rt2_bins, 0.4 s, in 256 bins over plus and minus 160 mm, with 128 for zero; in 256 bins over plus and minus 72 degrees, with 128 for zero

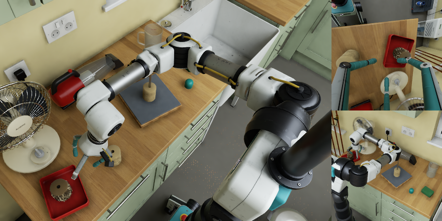R 460 193 123, 24 26 -93, 62 70 36, 71, tips 0 -42 199, 37 21 199, -36 21 199. Camera 82 339 995, 28 -48 -83, -78 -61 9

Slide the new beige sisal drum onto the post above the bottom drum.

0 116 72 123 128 128 120 151 128 128 128 128 128 128 128 128 128
